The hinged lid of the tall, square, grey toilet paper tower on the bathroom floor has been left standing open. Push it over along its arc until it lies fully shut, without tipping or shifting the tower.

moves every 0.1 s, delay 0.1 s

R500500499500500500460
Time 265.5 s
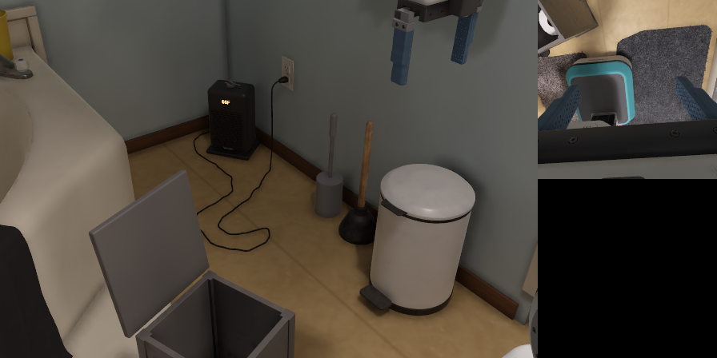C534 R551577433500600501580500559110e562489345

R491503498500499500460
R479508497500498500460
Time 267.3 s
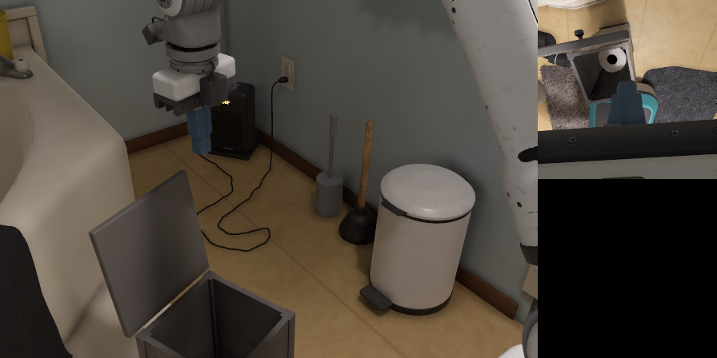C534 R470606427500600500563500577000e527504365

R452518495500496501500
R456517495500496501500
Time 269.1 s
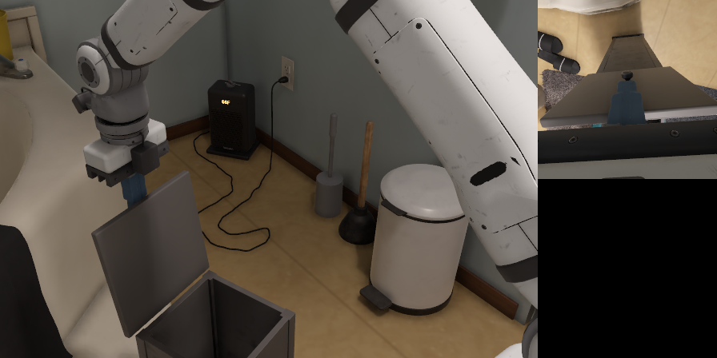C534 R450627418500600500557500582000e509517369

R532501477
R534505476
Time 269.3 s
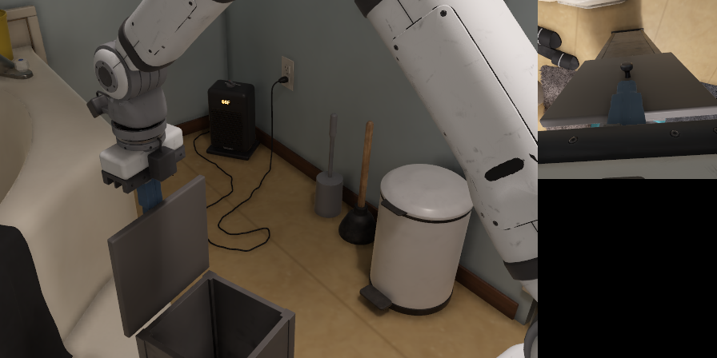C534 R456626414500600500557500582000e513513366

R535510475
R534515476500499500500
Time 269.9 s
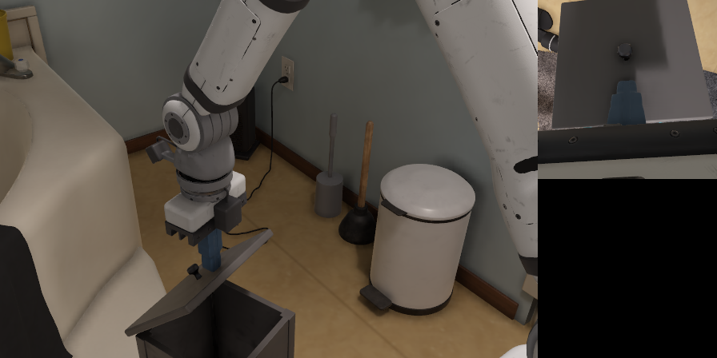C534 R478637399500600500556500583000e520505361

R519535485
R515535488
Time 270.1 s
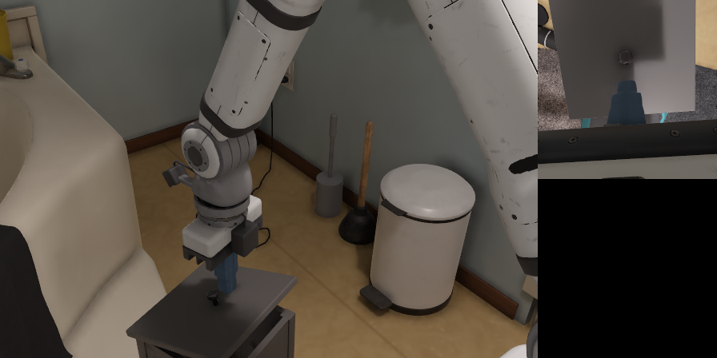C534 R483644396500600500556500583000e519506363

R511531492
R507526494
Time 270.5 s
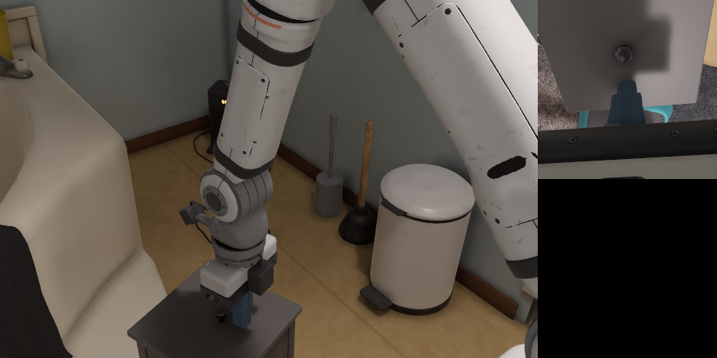C534 R487657393500600500556500583000e514513368

R501510498
R501507498
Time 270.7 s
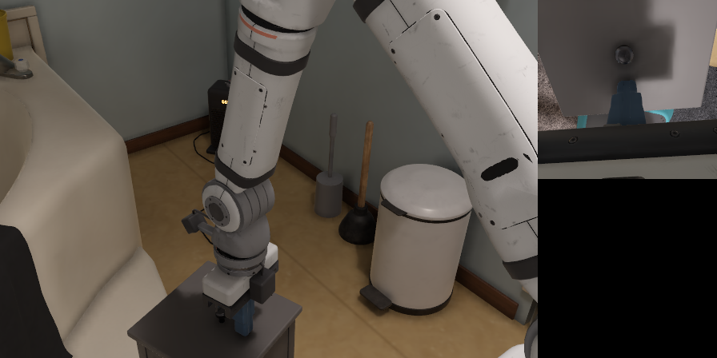C534 R488660393500600500556500583000e512515370

hold
hold
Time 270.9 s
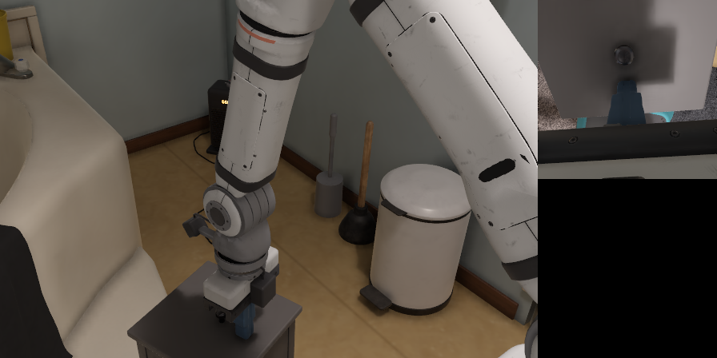C534 R488661392500600500556500583000e512516370

R500498499500500500540
R500486499500500500540
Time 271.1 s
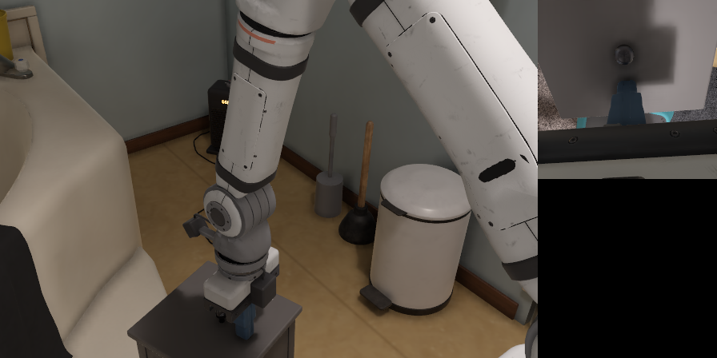C534 R488661392500600500556500583000e512516370

R501471498500500500540
R503460496500500500540
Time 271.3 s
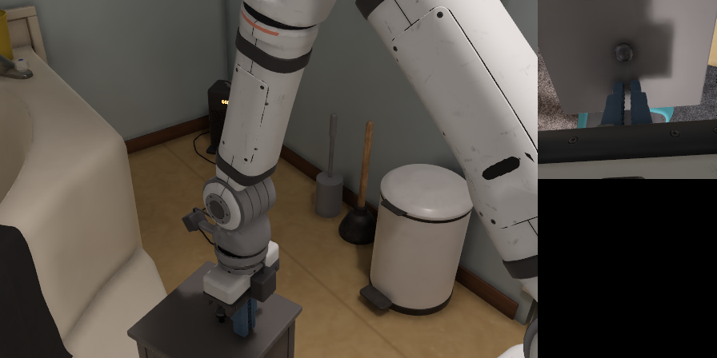C534 R488657392500600500556500583011e513514369

R505456493500500500540
R508456491500500500540
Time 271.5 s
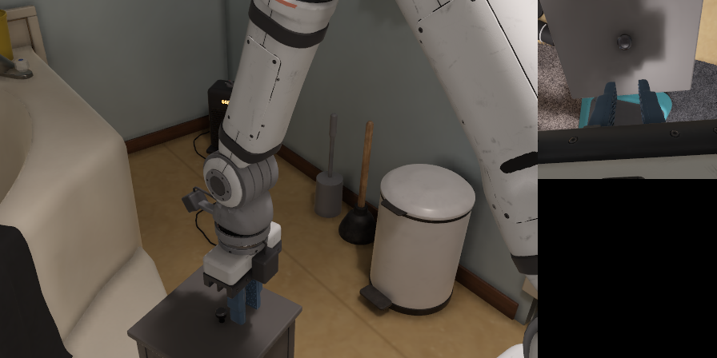C534 R489647392499600500556500583029e518508364

R510460490500500499540
R510467490500500499540
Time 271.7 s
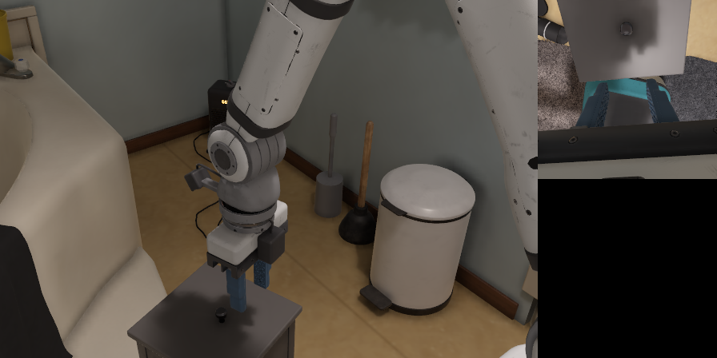C534 R491637389499600500556500583047e525501358

R508476490500500500540
R504488494500500500540
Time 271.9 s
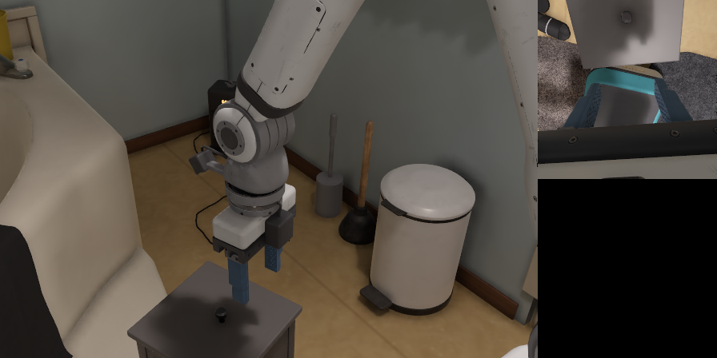C534 R493630387500600500556500583065e531497353

R501498498500500499540
hold
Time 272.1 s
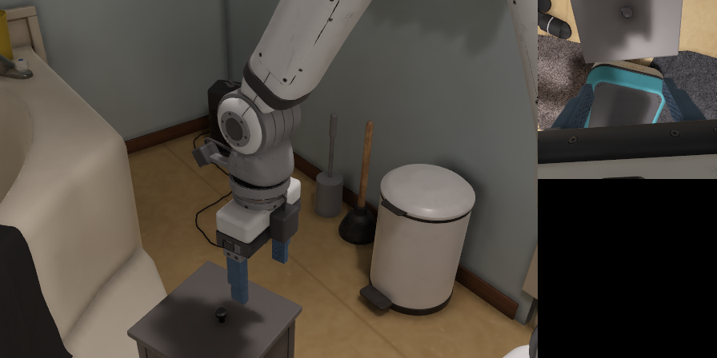C534 R494628386499600500556500583083e534495350

hold
hold
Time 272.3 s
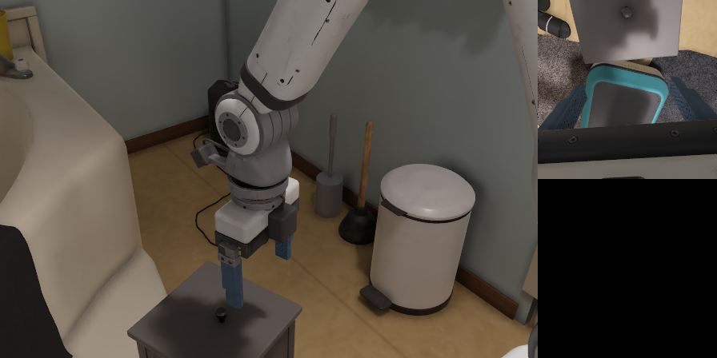C534 R494629387500600500556500583101e534495351

R501500498
R501500497
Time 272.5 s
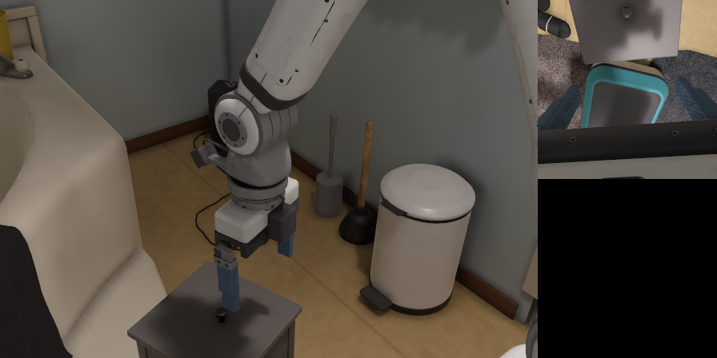C534 R494629387500600500556500583109e534495351

R501500497
hold
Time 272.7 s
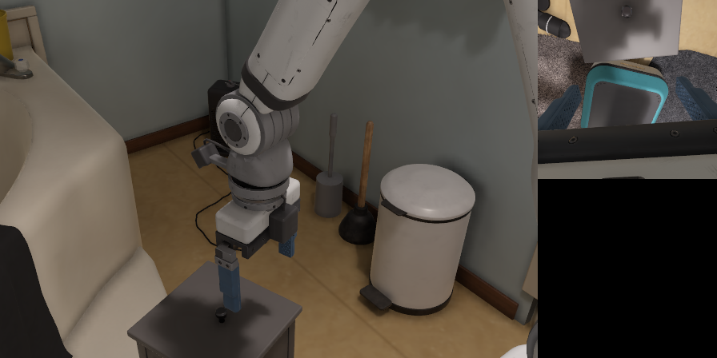C534 R494629386500600500556500583109e534495350

hold
hold
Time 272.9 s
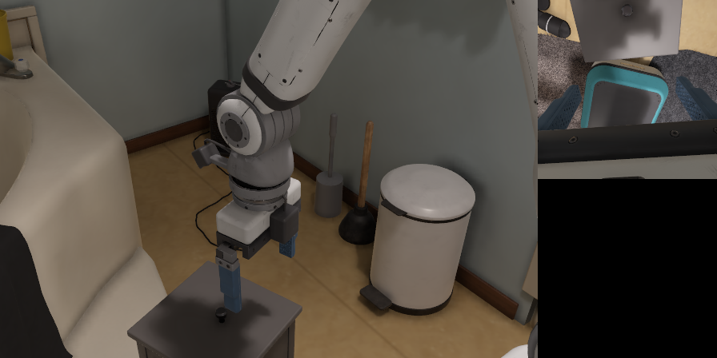C534 R495628386500600500556500583109e534495350

hold
R500501498
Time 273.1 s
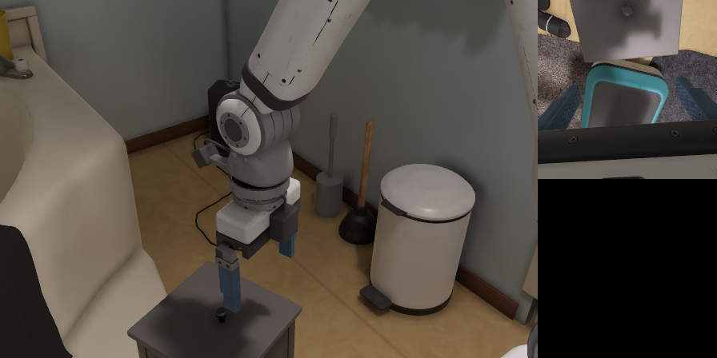C534 R494629386500600500556500583109e534495350

hold
hold
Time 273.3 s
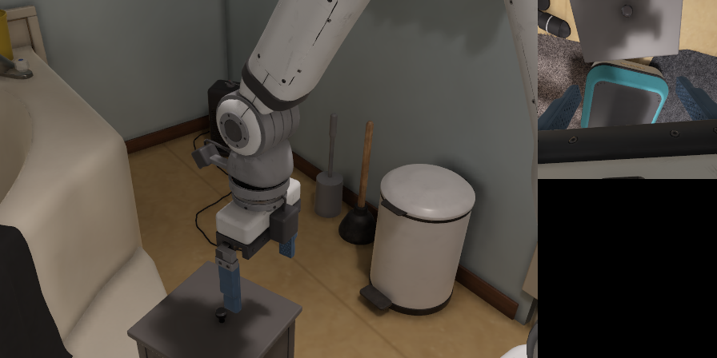C534 R494629386500600500556500583109e534495350

hold
hold
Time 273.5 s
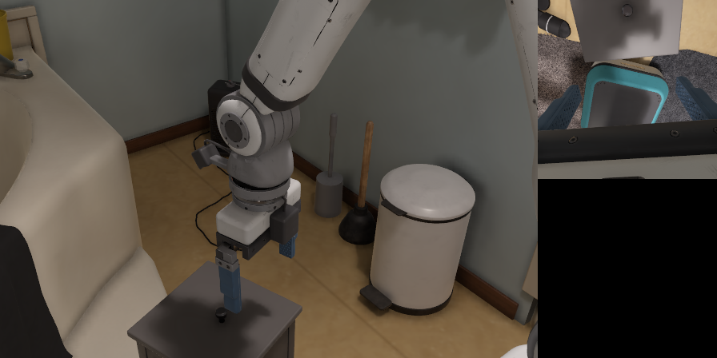C534 R495629386500600500556500583109e534495350

hold
hold
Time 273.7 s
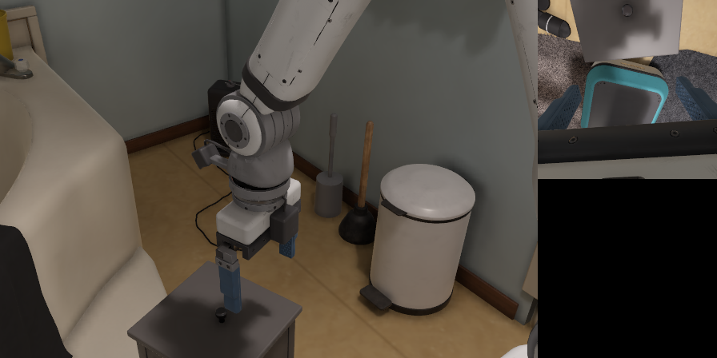C534 R495629386500600500556500583109e534495350

hold
hold
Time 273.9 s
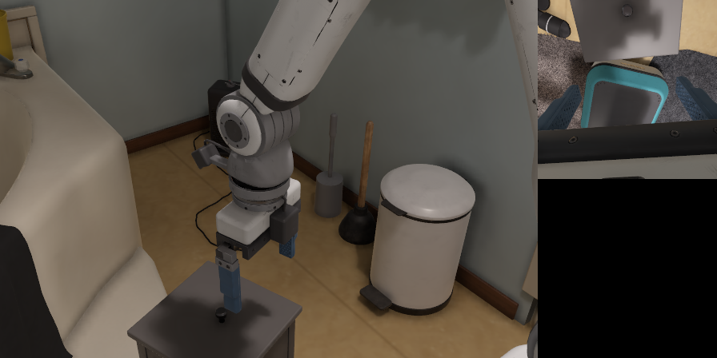C534 R494629386500600500556500583109e534495350

hold
hold
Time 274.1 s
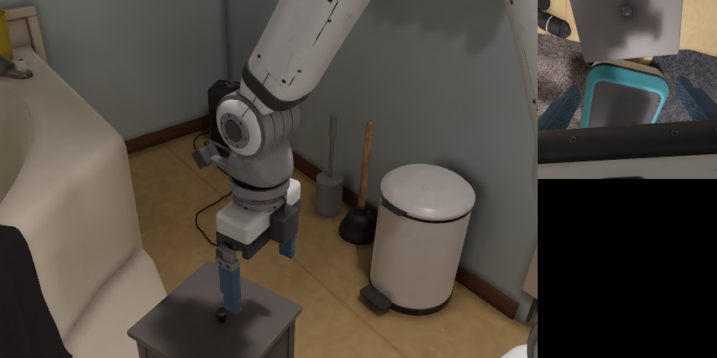C534 R494629386500600500556500583109e534495350

done
